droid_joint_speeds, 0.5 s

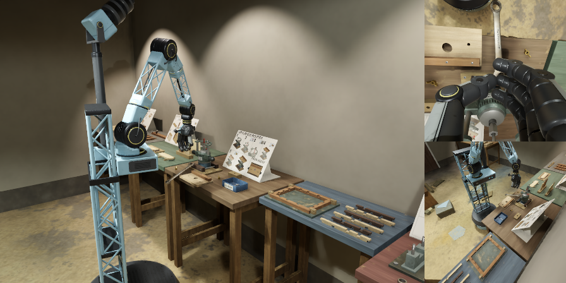R joints -17 24 20 126 -6 30 -63, 472 319 1029, -2 9 -100, -24 97 10, 0, tips 0 -9 171, 30 4 174, 0 10 175, -30 4 174. Torso joints 591. Base. Camera -163 -1633 1564, 38 89 -23, 92 -39 -1

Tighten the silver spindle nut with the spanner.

[0.07, -0.01, 0.04, 0.03, -0.02, 0.00, -0.15, 1.00, 0.000, -0.003, 0.008, 0.000, -0.003, 0.004, 0.000, -0.004, 0.005, 0.000, -0.001, 0.004, 0.000, 0.000, 0.000, 0.000]
